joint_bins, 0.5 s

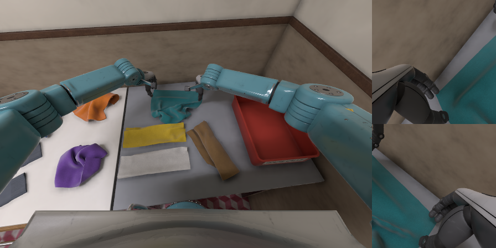R joints 76 15 -88 66 38 -54 66, 644 -64 45, 3 4 -100, 100 4 4, 40, tips 15 19 125, 22 74 126, 4 74 125. L joints 74 26 -81 63 48 -45 41, 667 165 45, 3 -4 -100, -99 14 -3, 37, tips 15 -21 124, 21 -73 125, 4 -73 125. Torso joints 293. Base. Head 0 57. Camera 143 0 554, 54 0 -84, 0 -100 0

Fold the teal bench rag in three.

127 130 128 137 122 119 140 117 128 127 128 128 130 128 128 129 128 126 134 129 142 116 121 145 116 128 130 128 128 126 128 128 126 128 128 128 128 128 128 128
